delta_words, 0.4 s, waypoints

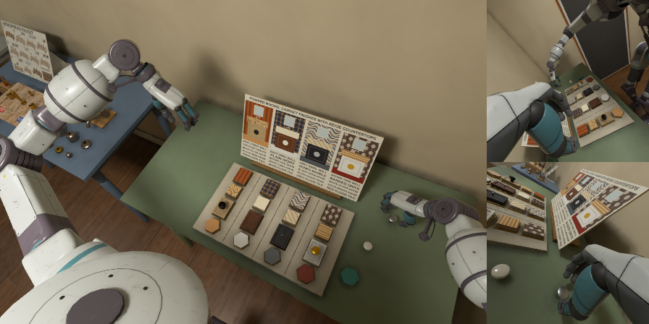R 414 1091 411, 0 100 0, -51 0 86, 46, tips 21 25 153, 33 91 154, 9 91 154. L -303 735 634, 0 100 0, -90 0 43, 46, tips 21 -24 153, 33 -91 155, 9 -91 154. Base. Camera 1143, -11 84 53, 99 13 0

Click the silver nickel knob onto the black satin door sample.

R down 19 tipaway 0 open 1t500499500i500500500m500500500 L right 0 open 1t500501500i500499500m500500500 B500500500
